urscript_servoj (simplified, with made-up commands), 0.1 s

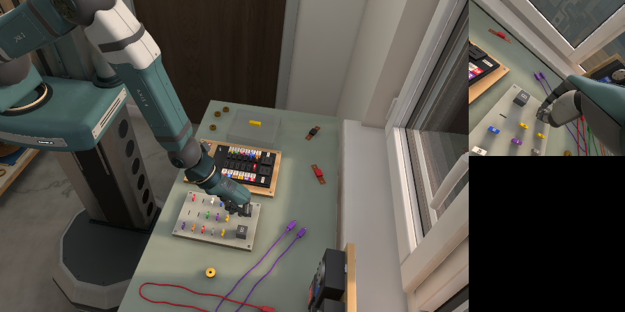R joints -82 52 110 -21 0, 120 548 776, 0 2 -100, 13 99 2, 0, tips 15 36 124, 16 58 125, 6 43 74. Torso joints 645. Base. Camera 612 653 1533, -67 -15 -73, -21 98 -1
servoj([-1.4368, 0.9068, 1.9280, -0.3597, -0.0047])
rq_move(254)
set_thumb([0.015, 0.036, 0.124])
set_index([0.016, 0.058, 0.125])
set_middle([0.006, 0.043, 0.074])
set_torso([0.645])
set_base([0.000, 0.000, 0.0000])

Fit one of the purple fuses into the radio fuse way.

servoj([-1.4396, 0.9060, 1.9290, -0.3602, -0.0040])
rq_move(255)
set_thumb([0.015, 0.035, 0.124])
set_index([0.017, 0.058, 0.125])
set_base([0.025, 0.000, 0.0015])
